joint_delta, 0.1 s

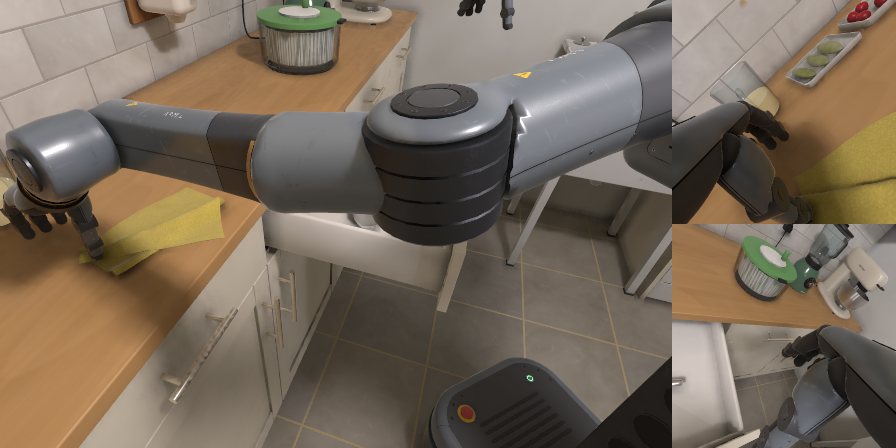R joints 84 45 -54 101 -119 95 -112, 530 18 393, 0 0 -100, 100 0 0, 96, tips 17 -13 122, 29 106 124, 6 107 125, -18 107 121. L joints -16 82 7 64 86 -35 2, 415 818 187, 12 6 -99, -83 -54 -13, 76, tips 17 -1 123, 28 -92 125, 6 -93 124, -17 -93 121. Torso joints 669. Camera -120 679 570, 68 -36 -64, -44 -90 3

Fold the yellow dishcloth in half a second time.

R499502501502500500500500 L397528580573513495521499t500499500i500500500m500500500r500501500
